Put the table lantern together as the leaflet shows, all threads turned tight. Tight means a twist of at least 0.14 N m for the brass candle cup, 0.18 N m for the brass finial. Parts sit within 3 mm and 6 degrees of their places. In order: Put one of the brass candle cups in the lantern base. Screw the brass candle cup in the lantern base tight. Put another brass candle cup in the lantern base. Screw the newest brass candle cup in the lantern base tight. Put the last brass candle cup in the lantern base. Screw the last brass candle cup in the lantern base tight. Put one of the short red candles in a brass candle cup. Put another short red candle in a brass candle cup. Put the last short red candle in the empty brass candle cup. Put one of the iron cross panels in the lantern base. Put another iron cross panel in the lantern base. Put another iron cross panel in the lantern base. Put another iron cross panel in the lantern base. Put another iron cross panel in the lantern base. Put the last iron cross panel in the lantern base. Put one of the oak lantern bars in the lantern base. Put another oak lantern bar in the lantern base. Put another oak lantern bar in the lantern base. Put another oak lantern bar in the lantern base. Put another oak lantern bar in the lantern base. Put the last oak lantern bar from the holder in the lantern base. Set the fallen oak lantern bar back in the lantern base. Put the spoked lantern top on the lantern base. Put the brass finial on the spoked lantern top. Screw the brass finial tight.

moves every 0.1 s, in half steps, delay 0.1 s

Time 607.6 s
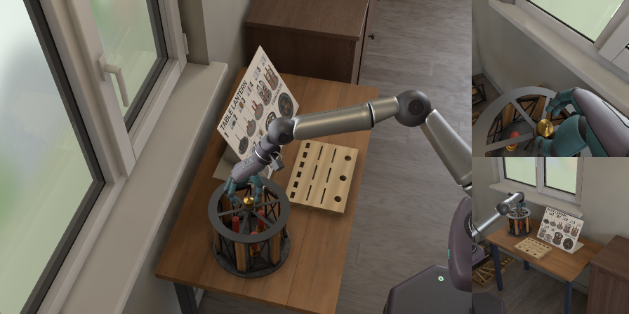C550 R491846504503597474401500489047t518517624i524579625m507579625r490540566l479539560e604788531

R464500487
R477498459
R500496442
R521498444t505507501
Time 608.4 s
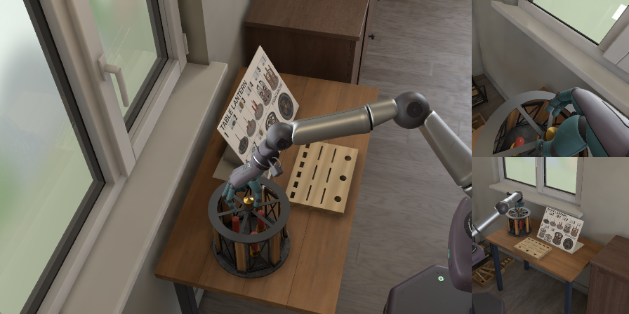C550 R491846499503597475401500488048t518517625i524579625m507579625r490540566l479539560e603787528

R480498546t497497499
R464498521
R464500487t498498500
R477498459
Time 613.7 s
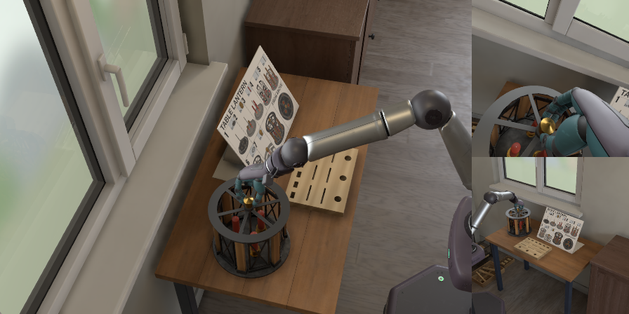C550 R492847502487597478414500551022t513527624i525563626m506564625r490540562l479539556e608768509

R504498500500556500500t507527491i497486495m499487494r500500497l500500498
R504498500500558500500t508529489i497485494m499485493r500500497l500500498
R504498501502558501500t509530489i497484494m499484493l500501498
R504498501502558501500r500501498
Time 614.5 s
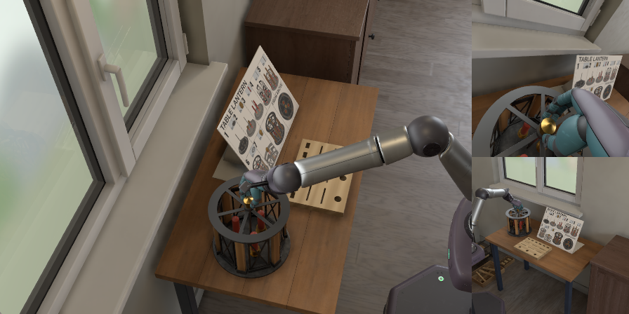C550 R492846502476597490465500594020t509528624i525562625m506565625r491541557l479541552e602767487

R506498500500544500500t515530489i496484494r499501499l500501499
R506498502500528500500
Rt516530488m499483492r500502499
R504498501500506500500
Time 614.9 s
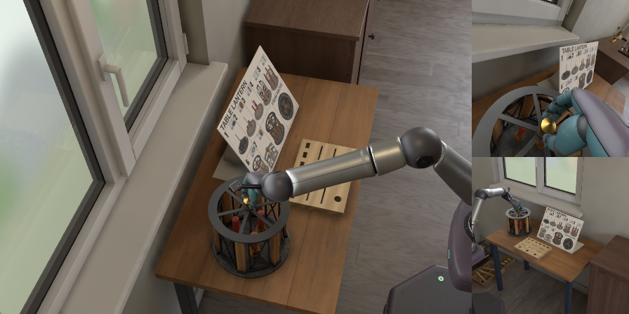C550 R493846502474597496487500599020t509528623i525562625m506565625r490542556l478542551e597771482

Rt517531488i495483493
hold
Rt513523492i497486495m500488495
Rt505508499i500495499m500496499
Rt500499500i501501500m500501500
Rt500497500i500503500m500503500
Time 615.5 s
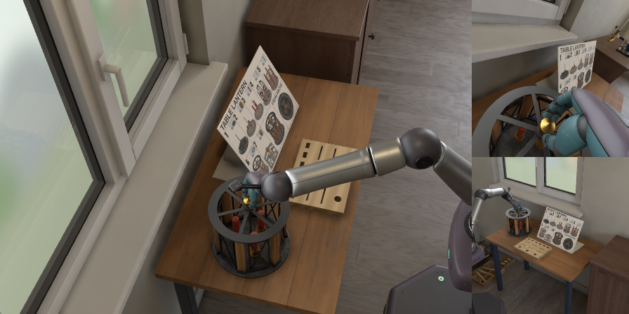C550 R493846502474597497488500599021t509528624i525563626m506564625r490543556l478542551e597771481

R502500501t501496500i500505500m500505500
Rt504493500i500511499m500509500r500498504l500498504
Rt505495500i499508499m500506500l500499503
Rt504498501i499504500r500498507l501498506
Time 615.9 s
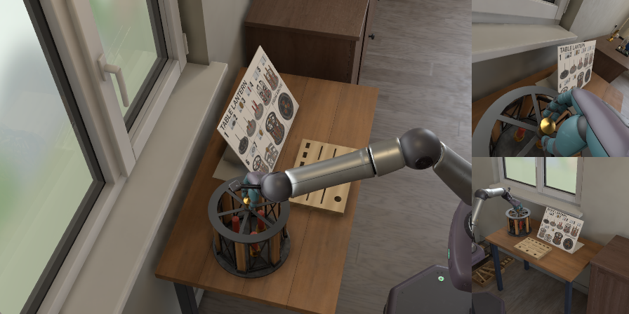C550 R493847502474597497489500599032t510522624i525569626m506570625r490543557l478541552e597771481

R504498501500498500500r500500504l501500503
R503498503500490500500t501501500m501500500r500500504l500500503
R503498503500478500500t501501500l500500502
R502498505500454500500r500500502
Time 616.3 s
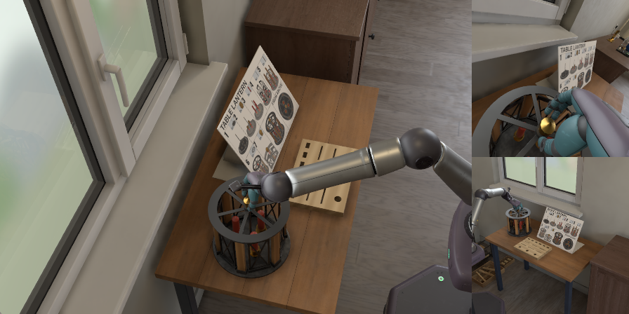C550 R493847502475597497487500599038t514520625i524573626m506573625r490541563l478540557e597771481

R500498504500430500500
R502498507499414502500r500499501l501500501e543470574
R500498504499412502500r500499501
R501496503499428502500
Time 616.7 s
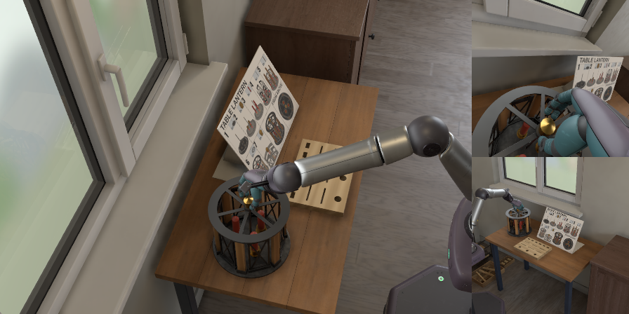C550 R493847502478597488453500588037t515521625i524573626m507573625r490541565l479540559e603766489

R499496502499452502500
R502496501499474502500
R502498501
hold
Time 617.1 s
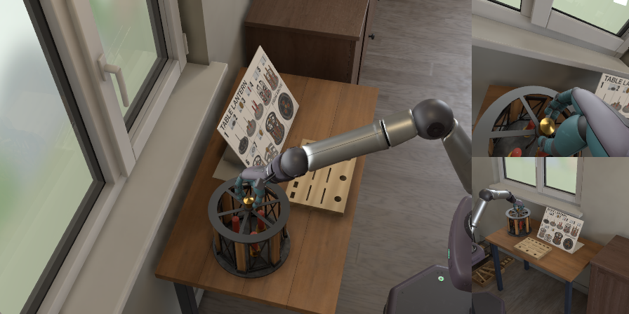C550 R493846502483597481426500567037t515521625i524573626m507573625r490540566l479540559e607765499

hold
hold
Rt500505500i499494500m500495500
hold
Rt500505500i500494500m500495500
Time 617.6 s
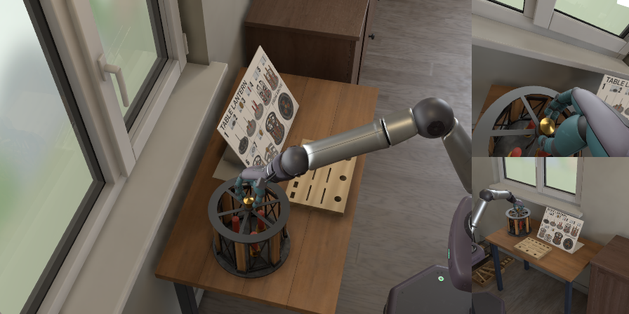C550 R493846502483597481425500566032t515523625i524570626m507571625r490540566l479540559e607765500

Rt501500500i500494500m500495500
R500498500500502500500i500494500m500495500
Ri500493500m500495500
Ri500499500m500497500
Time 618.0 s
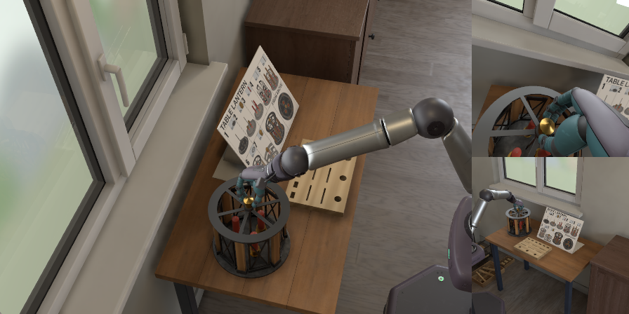C550 R492846502483597481425500566026t515523625i524564626m507565626r490540566l479540559e607765500

R503500499500502500500t501514497i499494498m499496498r500500499
R504500500500512500500t502526492i498489495m499491495r500500497l500500497
R504498500500524500500t504533488i497484494m499486493
R504498500500538500500i497484494r500500497
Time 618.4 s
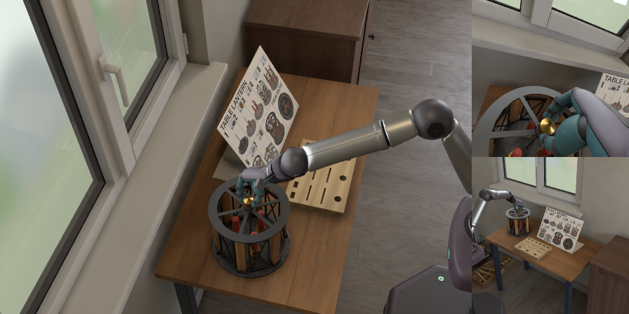C550 R492847502482597481428500569022t514526624i524563625m506564625r490540564l479540557e607765499

R504498500500548500500i497483494r500500497l501501498
R504498500500556500500l501501498
R506498502500558500500t508529489m499484493r500500497l500501498
R506498502500558500500
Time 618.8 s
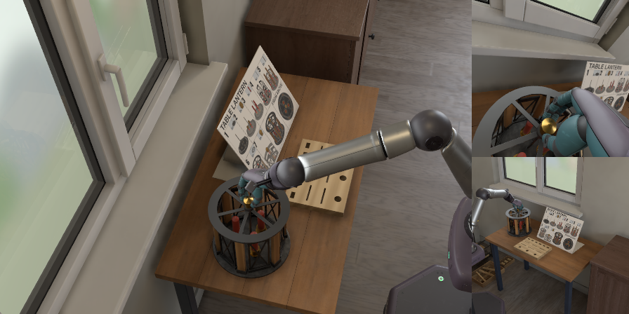C550 R492846501477596487450500587020t509528623i524562625m506565625r490540561l479541555e604765490

R507498503500556500500t513528490m499482492r500501497l500500498e468528466
R507500503501550498500t516528490l500501498
R506500502501542498500
R504500500501528498500t518529490r500501499l500501498
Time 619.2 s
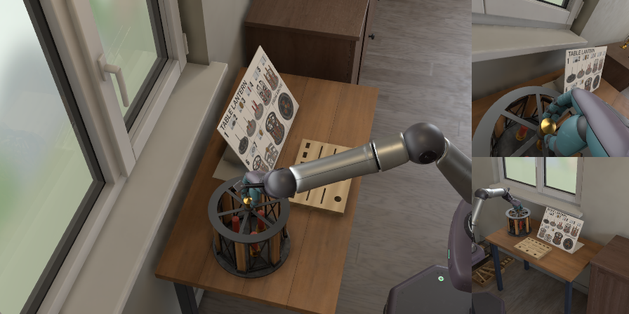C550 R493846502475597494479500598019t506529623i525561626m506564625r490541558l478541552e599769484

R504500501500516500500
Rt519529489i496483493m500486493r499501499
hold
Rt520530489i496482493m499486494r499501499
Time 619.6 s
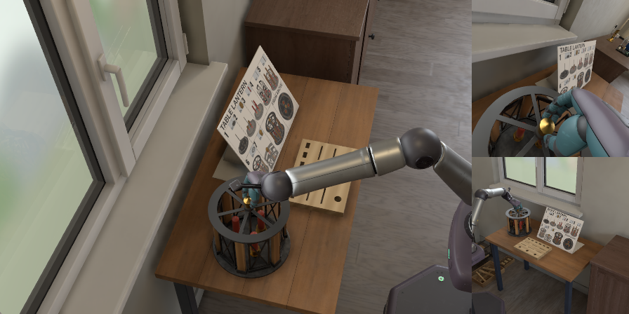C550 R493846502475597497488500599019t507529623i525562626m507562624r490542556l478542551e597771482

Rt513523493i497486495m499490496
Rt506508499i499495499m500496499
Rt500499500i500501500m501501500r500499500
Rt500497500i499503500m500503500
Rt501495500i500505500m500505500
Rt505485500i501518499m500516500r501498503l500498504
Rt507486501i499516499m500516500r500499506l500499503
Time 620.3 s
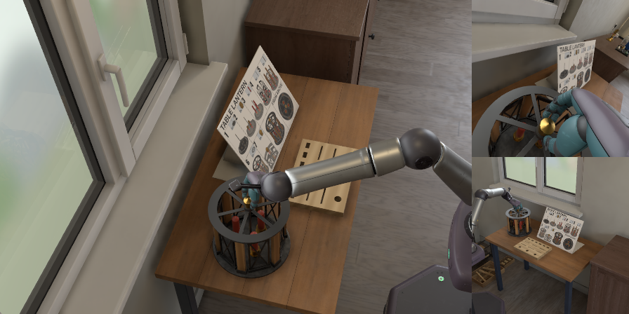C550 R493847502475597497489500599026t506525623i525565626m507566625r490541556l478542551e597772481

Rt506493501i498510499m500509500l501498505
Ri498502500r500500503l500499503
Rt502502500r500500502l500500503
R502496501i500499500r500500502l500500503
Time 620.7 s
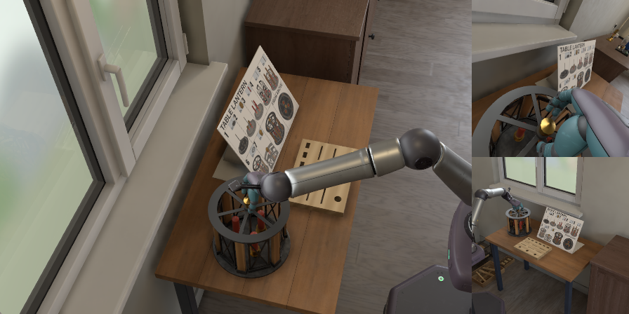C550 R493847502475597497489500599052t513513624i524580625m507580625r490540562l478540556e597772481

R502490501r500500502l501500502
R502476501r500500502
R504450501500498500500r500500502l501500501
R513424501501494498500
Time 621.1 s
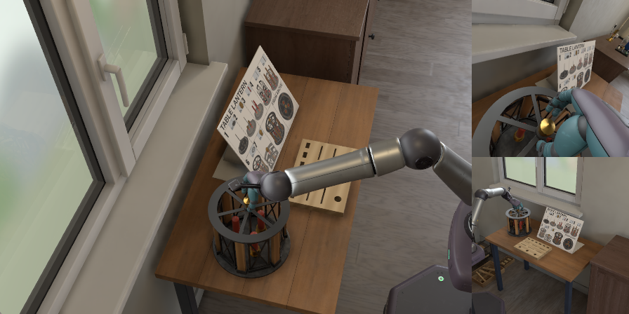C550 R493845502475597497489500599050t514514624i524579625m507580625r490540564l479540558e597771481

R539414498502476488500l500499501
R570422490504458478500
R601446487509438469500
R616472482513428466500
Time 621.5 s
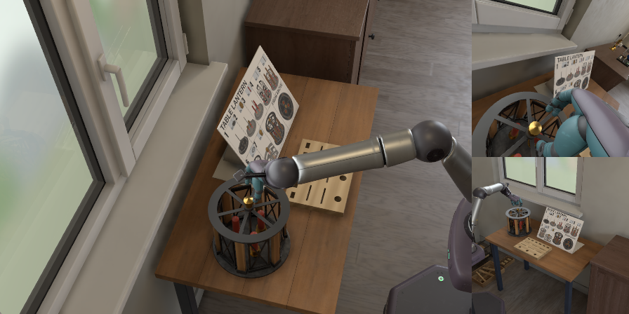C550 R498832501481598495477500597050t514514624i524579625m507580625r490540566l479539560e604764483

R598490484513438473500
R568498490509458482500
R534500496505480491500
hold
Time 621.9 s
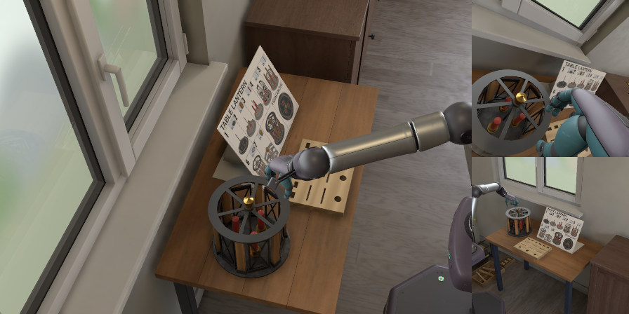C550 R516829498498600499443500582050t514514624i524579625m507580625r490540566l479539560e620754485

hold
R504498501
hold
hold
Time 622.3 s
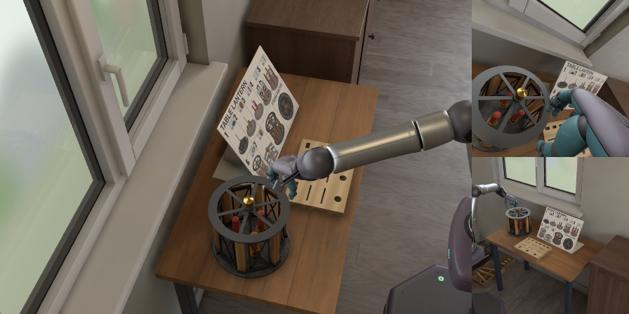C550 R517829498500600500441500581050t514514624i524579625m507580625r490540566l479539560e621753485

hold
hold
hold
hold
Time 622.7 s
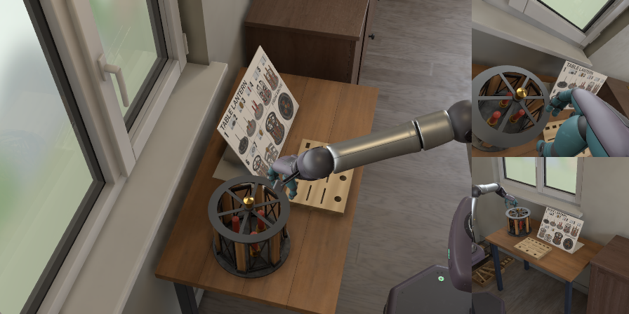C550 R517829498500600500441500581050t514514624i524579625m507580625r490540566l479539560e621753485

hold
hold
hold
hold
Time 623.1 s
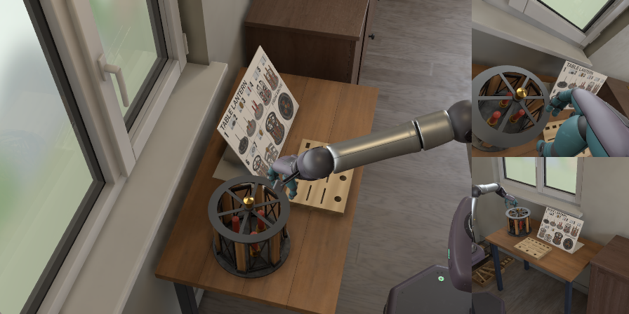C550 R517829498500600500441500581050t514514624i524579625m507580625r490540566l479539560e621753485

done
